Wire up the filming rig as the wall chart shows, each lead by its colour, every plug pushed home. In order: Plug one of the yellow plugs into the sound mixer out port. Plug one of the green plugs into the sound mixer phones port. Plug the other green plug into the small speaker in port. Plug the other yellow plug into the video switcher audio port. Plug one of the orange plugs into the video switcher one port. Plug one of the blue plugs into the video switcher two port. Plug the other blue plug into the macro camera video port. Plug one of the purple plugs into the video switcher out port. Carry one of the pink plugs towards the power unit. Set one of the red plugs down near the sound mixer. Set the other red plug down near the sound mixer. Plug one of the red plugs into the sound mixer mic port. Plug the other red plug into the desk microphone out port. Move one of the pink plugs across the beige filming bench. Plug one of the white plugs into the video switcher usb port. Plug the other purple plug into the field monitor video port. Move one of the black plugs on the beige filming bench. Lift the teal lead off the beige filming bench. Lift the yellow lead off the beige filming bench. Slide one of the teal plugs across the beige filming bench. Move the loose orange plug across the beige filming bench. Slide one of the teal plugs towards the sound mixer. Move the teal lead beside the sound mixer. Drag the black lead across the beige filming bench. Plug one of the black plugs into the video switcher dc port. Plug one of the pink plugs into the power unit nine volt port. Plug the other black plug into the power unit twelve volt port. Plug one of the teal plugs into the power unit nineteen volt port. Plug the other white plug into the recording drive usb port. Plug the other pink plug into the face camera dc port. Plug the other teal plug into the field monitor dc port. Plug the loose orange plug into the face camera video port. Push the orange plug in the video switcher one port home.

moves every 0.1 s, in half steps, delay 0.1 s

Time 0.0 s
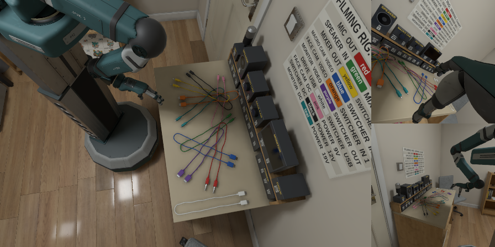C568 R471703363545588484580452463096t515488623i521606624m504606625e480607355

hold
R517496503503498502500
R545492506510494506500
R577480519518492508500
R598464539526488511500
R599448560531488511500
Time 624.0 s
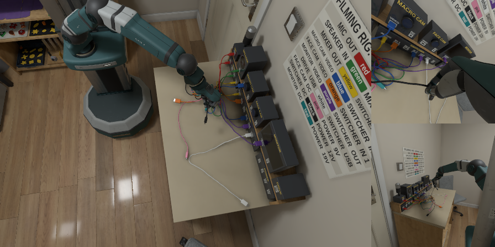C568 R533703356495599487593500464000t515541625i517551625m506545562e432638415

hold
hold
hold
hold
hold
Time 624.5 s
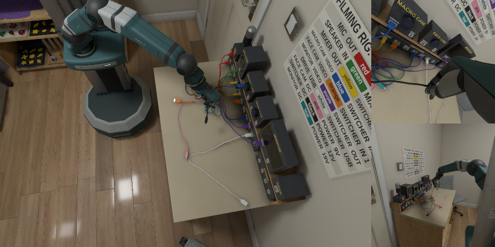C568 R533703356495599487593500464000t515542625i517551625m506545562e432638415

hold
hold
hold
hold
hold
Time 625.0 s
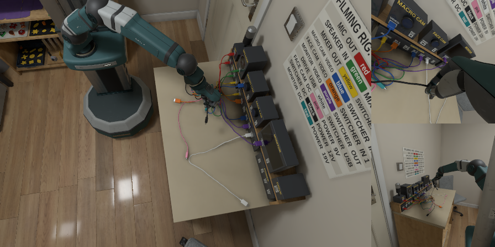C568 R533703356495599487593500464000t515542625i517551625m506545562e432638415

hold
hold
hold
hold
hold
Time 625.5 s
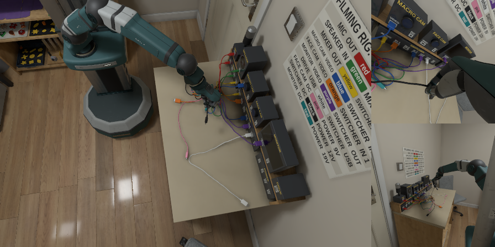C568 R533703356495599487593500464000t515542625i517551625m506545562e432638415

hold
hold
R512502503495492501500
R523506504489484503500
R529510506486478504500
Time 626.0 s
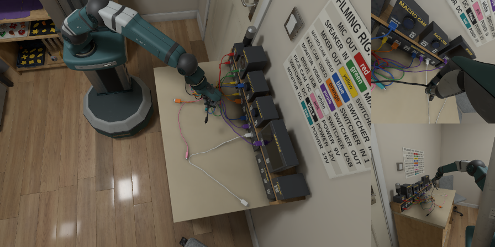C568 R534703356495599484595500468000t515542625i517551625m506545562e433638415

R529510506485478503500
R529508506485478503500
R529510506485478503500
R527508504485480503500
R523508504487484502500
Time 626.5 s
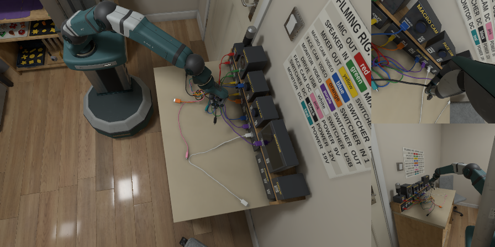C568 R542706357496595470599500487000t515542625i517551625m506545562e437643415

R514504504493490500500
R505502503
hold
hold
hold
